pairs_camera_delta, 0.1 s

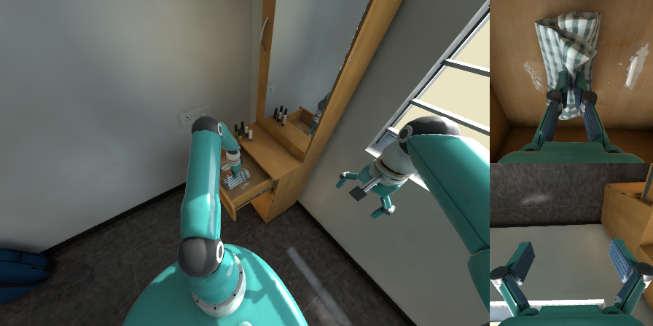R 313 104 462, 0 64 77, -55 -64 53, 96. L -59 72 971, 0 64 77, -56 -64 53, 8. Camera 1460, 0 -64 -77

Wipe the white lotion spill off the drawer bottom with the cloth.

R: position x=+0 y=+0 z=+0 rotation rx=+0.1 ry=+0.0 rz=+0.0 | L: position x=-5 y=-33 z=-30 rotation rx=-0.2 ry=+0.0 rz=-0.1 grip=-3
